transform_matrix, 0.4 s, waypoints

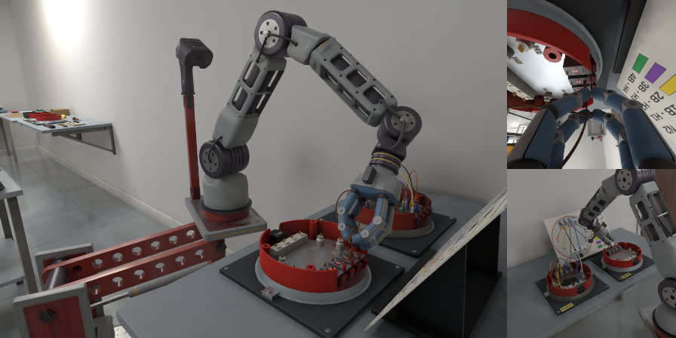R 421 -554 100, -56 -26 -78, 36 -93 5, 0, tips 18 -8 147, 18 8 146, -18 7 146, -18 -9 146. Base. Camera 23 -1037 414, 34 90 -27, 93 -36 -2
matrix: 0.743 0.361 -0.564 0.421 0.254 -0.931 -0.261 -0.554 -0.619 0.051 -0.783 0.100; gripper: 0.000; thumb: 0.018 -0.008 0.147; index: 0.018 0.008 0.146; middle: -0.018 0.007 0.146; ring: -0.018 -0.009 0.146
base: 0.000 0.000 0.000

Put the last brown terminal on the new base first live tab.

matrix: 0.813 0.360 -0.458 0.421 0.290 -0.932 -0.218 -0.555 -0.505 0.044 -0.862 0.113; middle: -0.018 -0.025 0.125; ring: -0.018 0.025 0.125
